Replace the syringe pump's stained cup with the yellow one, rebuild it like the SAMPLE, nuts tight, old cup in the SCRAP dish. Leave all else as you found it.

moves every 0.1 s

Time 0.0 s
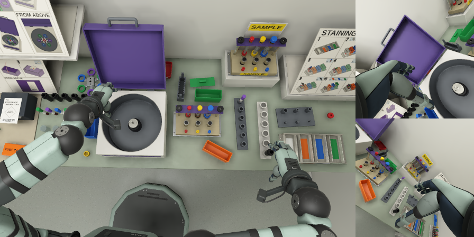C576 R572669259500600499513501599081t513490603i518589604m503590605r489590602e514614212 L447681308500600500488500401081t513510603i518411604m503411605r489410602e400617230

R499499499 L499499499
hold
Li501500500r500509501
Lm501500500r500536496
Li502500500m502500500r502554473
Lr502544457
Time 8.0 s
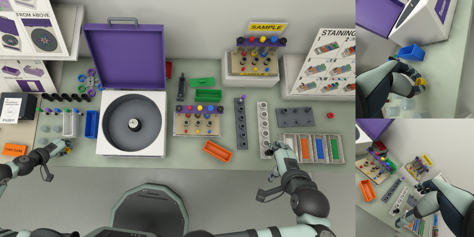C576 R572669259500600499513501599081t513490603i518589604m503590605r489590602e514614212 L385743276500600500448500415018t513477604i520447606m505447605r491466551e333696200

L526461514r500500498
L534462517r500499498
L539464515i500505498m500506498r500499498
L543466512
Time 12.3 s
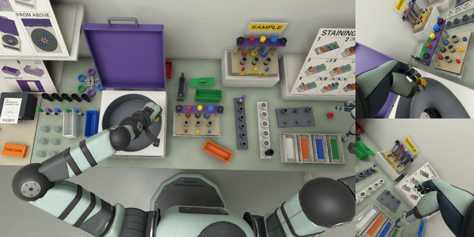C576 R629669288500600499504501600081t513490603i518589604m503590605r489590602e575614236 L481711304500600500456500410017t513477604i520448605m505447605r491464547e416643244

hold
hold
hold
Lt500489497i499505498m500507497
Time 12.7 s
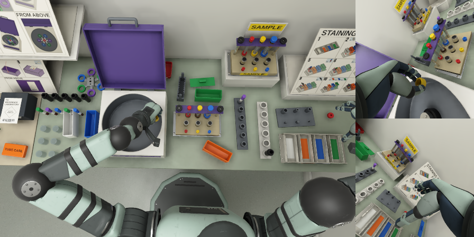C576 R629669288500600499504501600081t513490603i518589604m503590605r489590602e575614236 L481711303500600500456500410017t513477604i520448605m505447605r491464547e416643244

Ri501500500r500487501
Ri502500500m501500500r500463494
Rm502500500r502447471
Rr502459456
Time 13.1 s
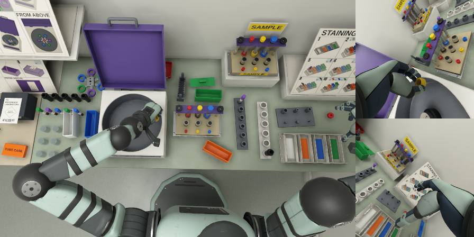C576 R629669288500600499504501600081t513490603i520589604m505590605r490542586e575614236 L481711304500600500456500410017t512477604i520448605m505447605r491464547e416643244

Rr502482463
Rr501496482
Rr500499494
Rr500500496
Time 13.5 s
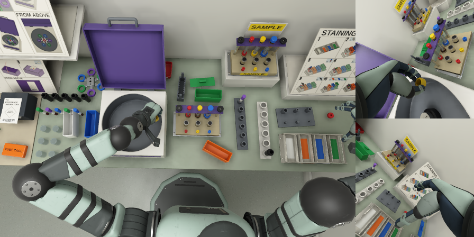C576 R629669288500600499504501600081t513489603i520589604m505590605r492533558e575614236 L481711304500600500456500410017t512477604i520448605m505447605r491464547e416643244

L504503497500499500500
L509507495500497500500
L518511496499493500500
L527513498499489501500
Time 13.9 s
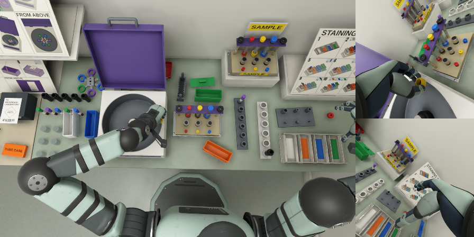C576 R628669288500600499504500600081t513489603i520589604m505590605r491534556e575614236 L486715302500600499463499407017t512477604i520448605m505447605r491464547e420641247

L532516497498485502500
L534519493498483502500
L532520490498481501500
L529519487499480501500
